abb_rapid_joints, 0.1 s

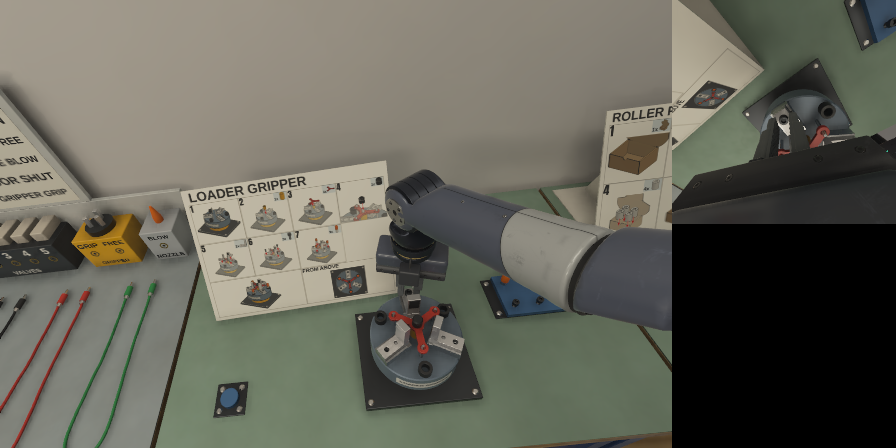R joints -29 39 70 0 71 -134, 511 248 135, 0 -1 -100, -29 -96 1, 17. Torso joints 524. Base. Camera 173 343 683, 69 4 -72, -4 -99 -10
MoveAbsJ [-29.0,39.4,70.2,-0.5,70.7,-134.2], vmax, fine, tool0;
g_MoveTo 17.0;
Set_torso [524.3];
Set_base [0.0,0.0,0.0];

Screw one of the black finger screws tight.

MoveAbsJ [-28.9,39.5,70.0,-0.2,70.8,-160.7], vmax, fine, tool0;
Set_base [0.1,0.1,0.0];
